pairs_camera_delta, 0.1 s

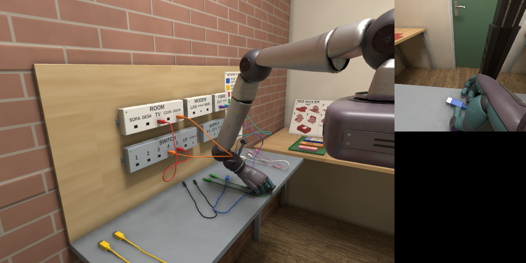R 273 229 929, 47 68 56, 64 17 -75, 16, tips 19 25 106, 17 69 108, 6 43 74, -10 40 66, -22 39 59. Base. Camera 1278, -4 -97 -24

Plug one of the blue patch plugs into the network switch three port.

position x=-1 y=+4 z=+1 rotation rx=-0.7 ry=+0.1 rz=-0.8 grip=+1 thumb thumb_x=-3 thumb_y=+0 thumb_z=+0 index index_x=+0 index_y=+0 index_z=+0 middle middle_x=+0 middle_y=+0 middle_z=+0 ring ring_x=+0 ring_y=+0 ring_z=-1 little little_x=+0 little_y=+0 little_z=+0 | base forward=+0 left=+0 turn_left=+0.0
